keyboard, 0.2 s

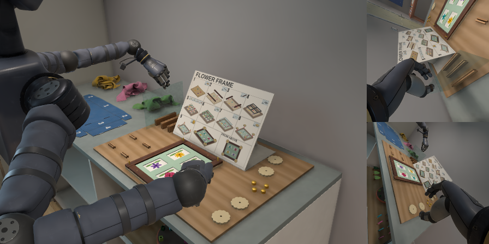R 8 541 691, 17 91 37, 0 -38 93, 48, tips 15 15 125, 23 78 126, 6 78 125, -10 40 66, -21 39 60. L -121 540 1500, 35 88 31, -65 -1 76, 19, tips 15 -30 124, 24 -64 126, 6 -64 125, -10 -40 66, -21 -39 60. Base. Camera 748, -2 44 90, 100 5 0

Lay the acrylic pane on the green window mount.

L> f10 x1
